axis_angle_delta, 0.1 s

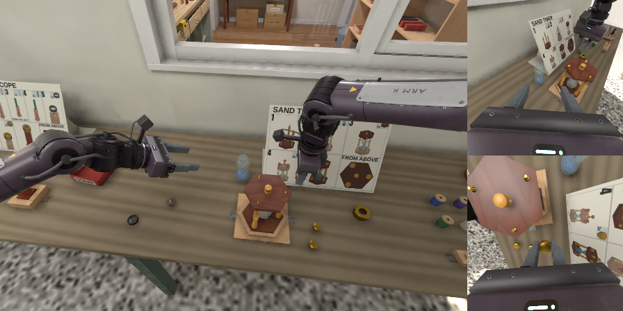R 550 -148 1001, 0 1 -100, 100 -9 0, 24. L 525 173 1074, 48 -70 -53, -82 -57 0, 64. Base. Head 6 47. Camera 136 9 1520, 68 7 -73, 10 -99 0

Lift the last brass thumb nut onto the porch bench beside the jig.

right position: 0.2 -2.9 -4.0; rotation: 0.00 0.00 -1.00 25.0; gripper: 1.5
left position: -0.1 0.0 0.0
base: 0.0 0.0 0.0
